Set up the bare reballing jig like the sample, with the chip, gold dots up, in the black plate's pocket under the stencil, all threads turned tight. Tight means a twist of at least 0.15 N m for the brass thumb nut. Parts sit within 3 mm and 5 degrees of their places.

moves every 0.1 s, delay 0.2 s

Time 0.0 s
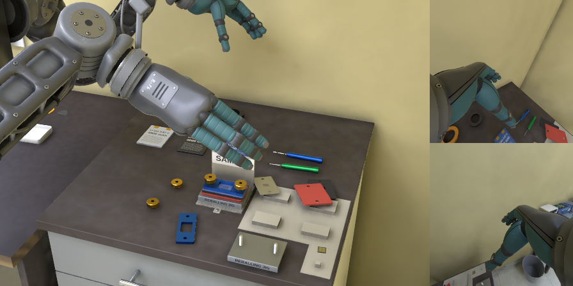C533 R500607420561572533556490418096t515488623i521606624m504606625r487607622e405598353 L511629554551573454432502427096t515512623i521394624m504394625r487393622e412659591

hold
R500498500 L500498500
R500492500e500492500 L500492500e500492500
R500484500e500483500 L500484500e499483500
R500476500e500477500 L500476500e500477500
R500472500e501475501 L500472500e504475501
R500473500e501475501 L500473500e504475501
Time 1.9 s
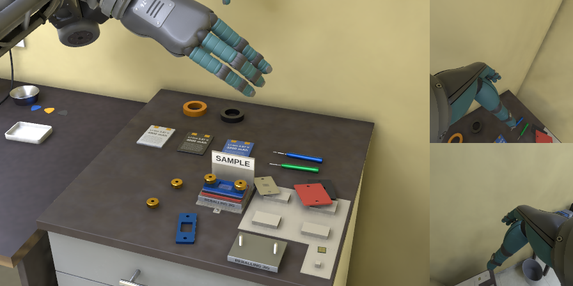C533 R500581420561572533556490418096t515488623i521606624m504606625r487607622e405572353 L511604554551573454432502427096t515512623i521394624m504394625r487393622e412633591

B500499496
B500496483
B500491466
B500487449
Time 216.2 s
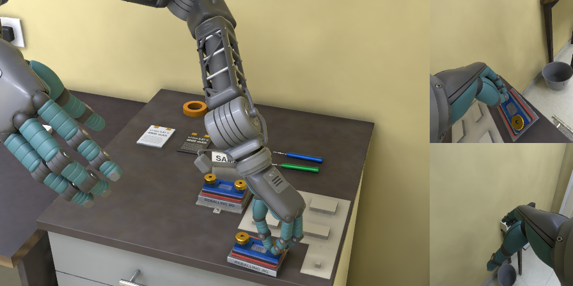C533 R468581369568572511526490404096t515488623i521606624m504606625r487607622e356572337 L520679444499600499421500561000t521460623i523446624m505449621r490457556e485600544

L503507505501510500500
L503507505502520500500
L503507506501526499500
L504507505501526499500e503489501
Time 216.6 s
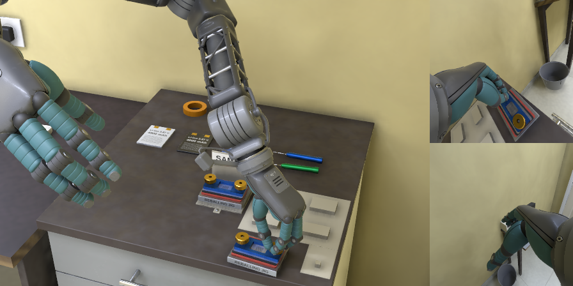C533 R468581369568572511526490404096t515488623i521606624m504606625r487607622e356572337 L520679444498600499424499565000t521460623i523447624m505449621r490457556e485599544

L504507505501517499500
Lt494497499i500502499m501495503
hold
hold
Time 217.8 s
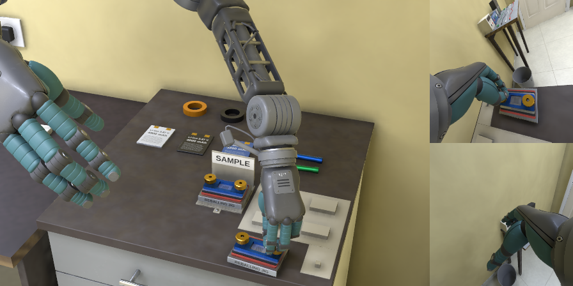C533 R468581369568572511526490404096t515488623i521606624m504606625r487607622e356572337 L520679444498600500484500599000t524455621i524445625m505453619r490457556e487594543

L506505504t492504501m501491505r500500501
L506503504t492506502i500501500m501490506r500501503
L506500504t491508503i500498500m501489506r500503506
L506497504t491510503i500497500m501488506r500502506
L505496503t490510503i500497500m501488506r500501506
L502496501500501500500t490508501m500489504r500500505
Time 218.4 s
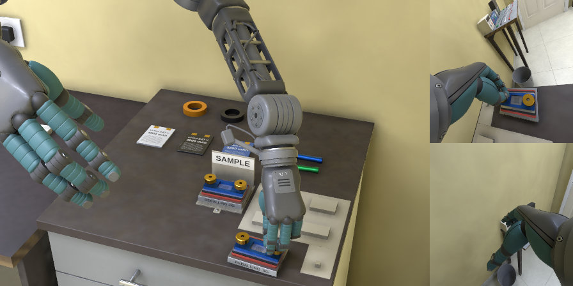C533 R468581369568572511526490404096t515488623i521606624m504606625r487607622e356572337 L520679444498600500484499599000t524457622i524443625m506452620r490458559e487594543

L499497500t495504501m500492503
L500498500t499501500m500496502
Lt502499500m500501500
Lm500503499
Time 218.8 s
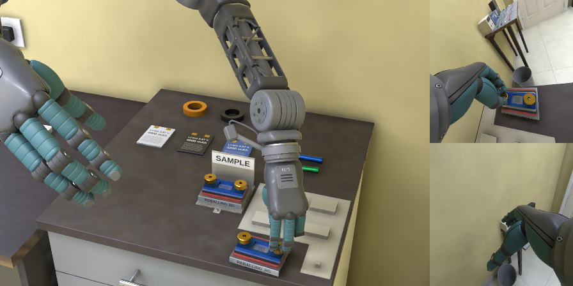C533 R468581369568572511526490404096t515488623i521606624m504606625r487607622e356572337 L521677445499600501485499599014t513467625i524441625m506437626r490460566e487593544

hold
Lm500502499
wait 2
L501501500
L502501500
L502501500500500499500
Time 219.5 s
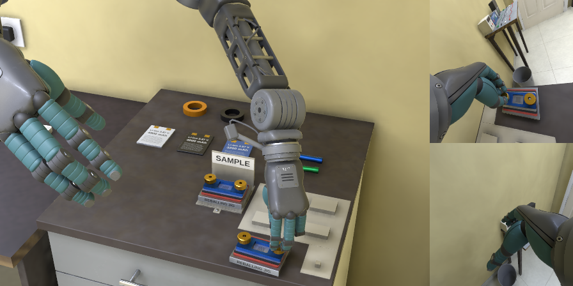C533 R468581369568572511526490404096t515488623i521606624m504606625r487607622e356572337 L521677445499600501485499599011t515466624i524441625m506440625r490459566e487593544

L501501500
L500503500500501500500
L500505501
L500506500500502500500
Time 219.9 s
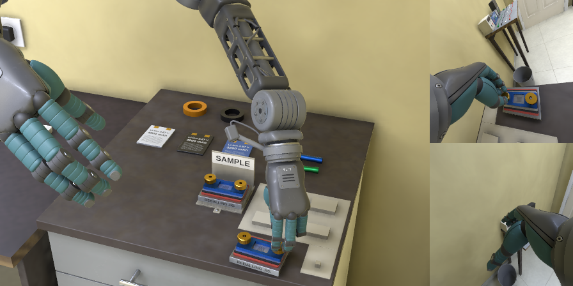C533 R468581369568572511526490404096t515488623i521606624m504606625r487607622e356572337 L522677445500600500485500599011t515466624i524441625m506440625r490459566e487593544

L500508501500504500500m500499501
L500509502501510500500
L500510502501517500500m500497502
L500511502501528500500
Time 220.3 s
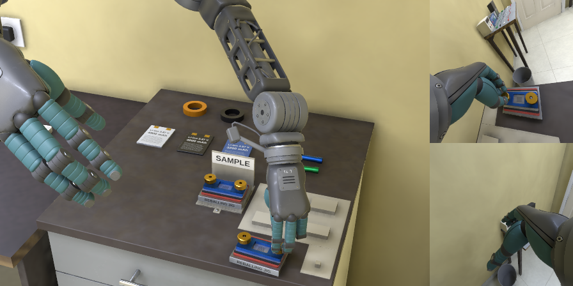C533 R468581369568572511526490404096t515488623i521606624m504606625r487607622e356572337 L522678445500600500488500599010t515467624i524441625m506442624r490459566e487594543

L499511502501537501500m500495503
L499511502501541501500t495500500
L498510502500540501500m500493504
L497510502500534500500t491503501m500492505
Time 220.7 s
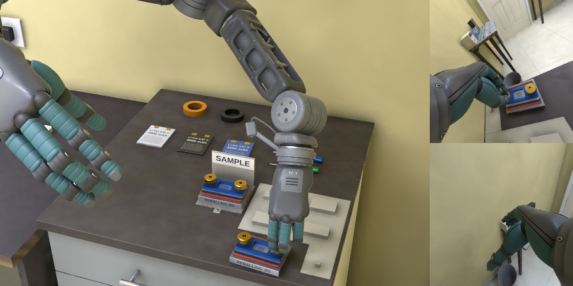C533 R468581369568572511526490404096t515488623i521606624m504606625r487607622e356572337 L523678445500600501524499597008t520465624i524440626m506444623r490459566e488597538

L497510501501526500500t490504501i500502499m501491505
L497510501501515500500t489505501m501490505
Lt489506501i500503499m501489505
L497510501t490507501m501487506
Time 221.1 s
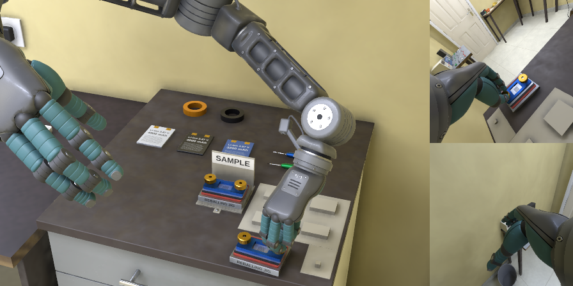C533 R468581369568572511526490404096t515488623i521606624m504606625r487607622e356572337 L523678445500600500565500576005t520462623i524439626m506445623r490459566e490601527

Lm501486506
L497510501501502500500t493508502m501485507
L498510502501511501500t499504501i499503500m501484507
L498509502501522501500t505498500m501482507
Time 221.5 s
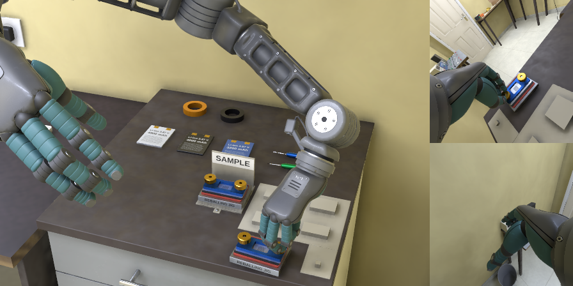C533 R468581369568572511526490404096t515488623i521606624m504606625r487607622e356572337 L523678445500600500568500573009t510466624i524440625m506445623r490459566e490601525

L498509501501529500500t507496499m501482507
L497510502501530500500m501481508
L497510503502520500500i499505498m501481507
L497510503502509500500i499506498m501481507
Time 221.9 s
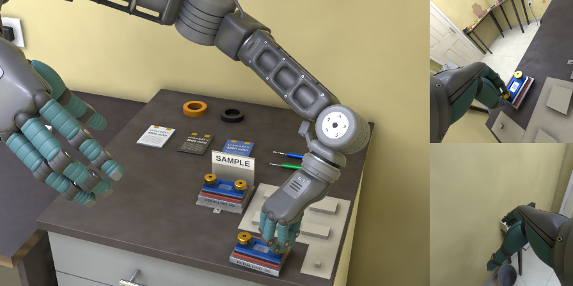C533 R468581369568572511525490404096t515488623i521606624m504606625r487607622e356572337 L524678444500600500584500554012t512468625i524438626m506444624r490459566e491602517

Lm501481506
Lm501480507
L496510504502502500500i500506498
L496511504501511500500i500507498m502479507
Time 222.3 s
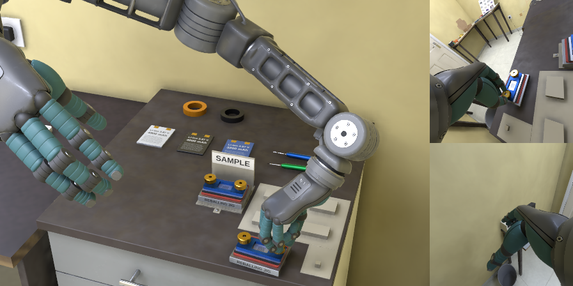C533 R468581369568572511526490404096t515488623i521606624m504606625r487607622e356572337 L524678444500600500592500538010t515466624i523439626m506443624r490459566e491603511

L496511503501523500500m502478507
L496511503502529499500
L496511504502529499500i499508498m501478507
L500510506502520499500m499507498
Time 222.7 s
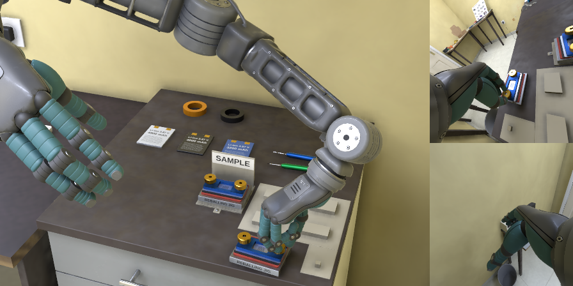C533 R468581369568572511525490404096t515488623i521606624m504606625r487607622e356572337 L524678444499600499597501524010t515466624i524439626m507443624r490459566e491603506

Li500501500m498516495
Lt500495499m499518494r500500499
Lt501490497i500503499m499513494r500500497
L502509507501502498500t502485495i500505498m500510495
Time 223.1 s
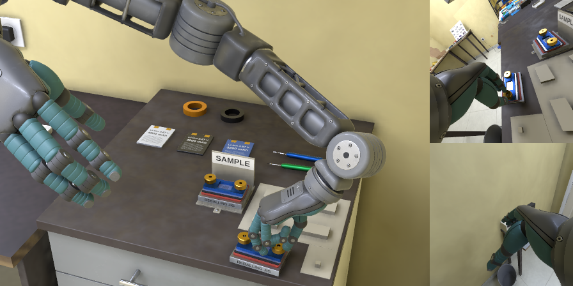C533 R468581368568572511525490404096t515488623i521606624m504606625r487607622e356572337 L522678443499600500600501497015t515467624i523442625m507431629r490459566e490602498

L501509507501511498500t502487495r500500497
L501510507501522499500m500503499r500500497
L501509507501528499500
L501509507501529499500t501491497r500500497e497497483
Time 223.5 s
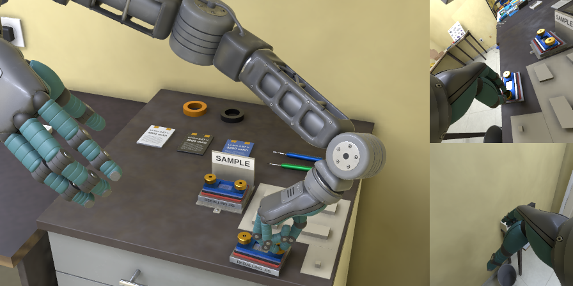C533 R468581368568572511526490404096t515488623i521606624m504606625r487607622e356572337 L523678443500600500600500491003t515461623i523441624m506446622r490459563e489602497

L502509507501520499500t501492498r500499497
Lt501493498i500507499m500499501
L503509508t501495498i500506499r500499497
Lt500498499m500498501
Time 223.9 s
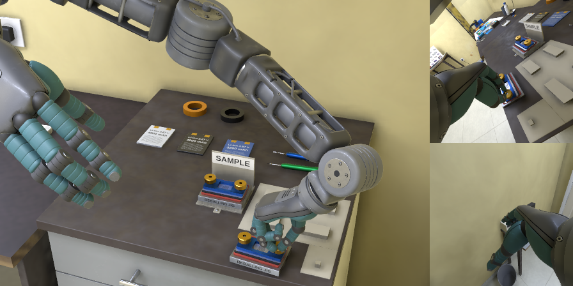C533 R468581368568572511526490404096t515488623i521606624m504606625r487607622e356572337 L522678443499600501591501458001t516459622i523439624m506447622r490459559e488601490

Lt500500499i500504500m500497501r500499498
L503509508500502498500t500502500i501503500m500496501r500499500
L503510508500511498500r500500501
L504510508500521498500t501498500i501503499m499500500
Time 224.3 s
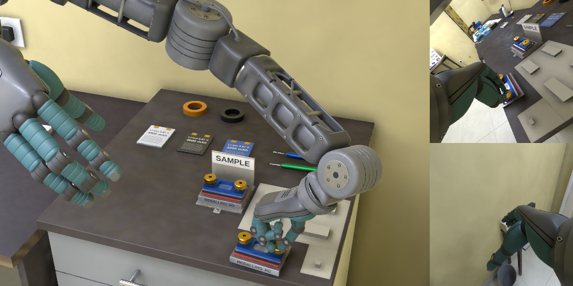C533 R468581368568572511526490404096t515488623i521606624m504606625r487607622e356572337 L522678443499600501590501457003t515460622i522440625m506445623r490458557e488601489

L504510507501528498500t501494499i501505499m500503499
L505510507501529498500t501491497i500507498m500505498r500499499
L506510507500520498500t501491497
L507510508500509498500t501494498i501506499m500501500
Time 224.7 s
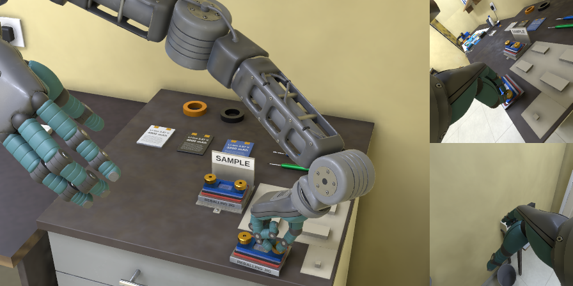C533 R468581368568572511526490404096t515488623i521606624m504606625r487607622e356572337 L521678443499600500580501441004t516461622i522440624m506442624r490458557e488600488

Lt501496499m500499501
Lt501497499i501505499m500498501
Lt501498499
L507509507500498498500t500502500i501502500m500496501r500501501
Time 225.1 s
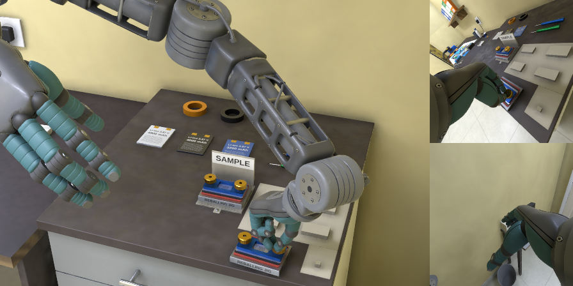C533 R468581368568572511526490404096t515488623i521606624m504606625r487607622e356572337 L521678443499600501565502424001t515459622i522440624m506446623r490457556e488599488

L507507507500495498500t500509502i501497501m500492502r500501505
L507504507500493498500t500514502i502493501m500489502r500504507
L506501506500494498500t500514502i502492501m500491501r500502507
L502498504t500511501i502491501r500501505
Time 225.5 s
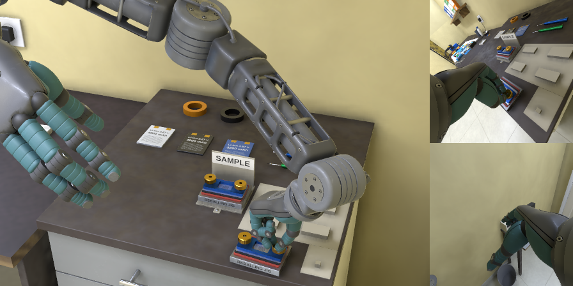C533 R468581369568572511526490404096t515488623i521606624m504606625r487607622e356572337 L522678444499600501569501427008t515463623i521440624m506440625r490458559e488600488

L499495500t500504500i502496501
L501495499t500501500i501500500r500500502
Lt500499500
L500500500
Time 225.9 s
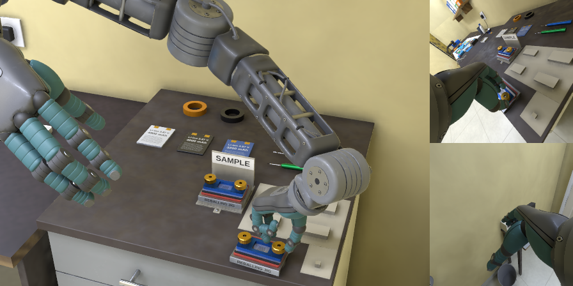C533 R468581369568572511526490404096t515488623i521606624m504606625r487607622e356572338 L523677445500600501571501430028t515475624i524431625m506433625r490460565e489599490

hold
hold
hold
L500499500t500505500i500495500m500495500
Lt500509500i500491500m500490500
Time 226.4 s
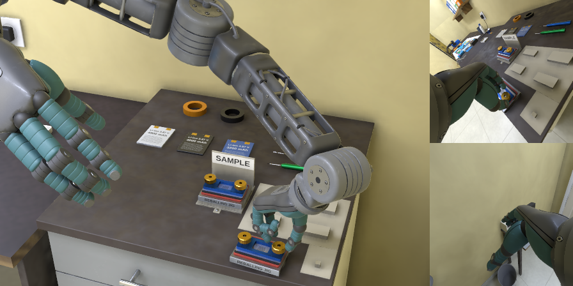C533 R468581369568572511526490404096t515488623i521606624m504606625r487607622e356572337 L523677445501600501571500430026t515474624i524432625m506433625r490460566e489599490

L500497500
L500496500
L500487500
L500476500e506486510
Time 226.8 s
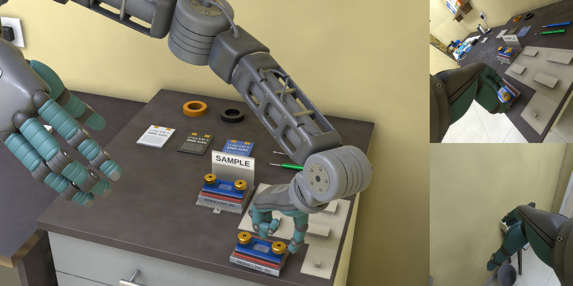C533 R468581369568572511526490404096t515488623i521606624m504606625r487607622e356572337 L523676445501600501571500430043t515482624i524424625m506424625r490460566e489599490

L501460500e509479513
L501450500e509476514
L501454500e507477512
L500466500e505479507
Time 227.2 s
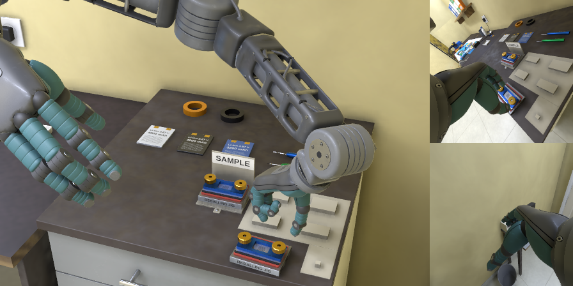C533 R468581369568572511526490404096t515488623i521606624m504606625r487607622e356572337 L523667445501600501571500430045t515483624i524424625m506423625r490460566e491594494

L499482500e503486502
hold
hold
L500501500
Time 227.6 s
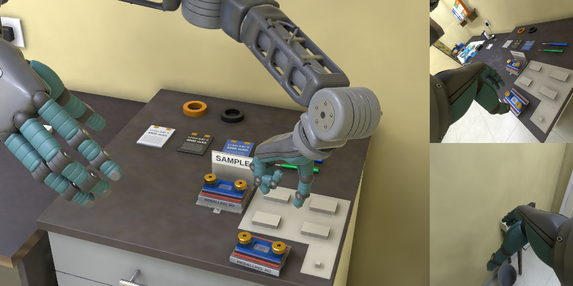C533 R468581369568572511526490404096t515488623i521606624m504606625r487607622e356572337 L523652445501600501571500430045t515483624i524424625m506423625r490460566e494586497

hold
hold
hold
hold
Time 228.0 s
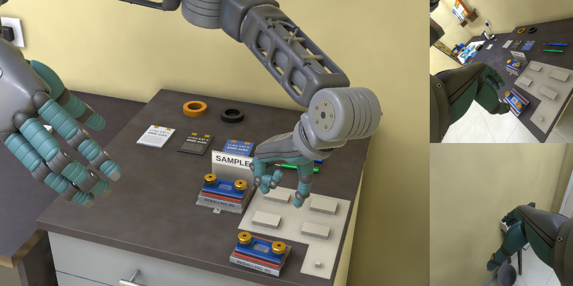C533 R468581369568572511526490404096t515488623i521606624m504606625r487607622e356572337 L523652445500600501571501430045t515483624i524424625m506423625r490460566e494585497

hold
hold
hold
hold
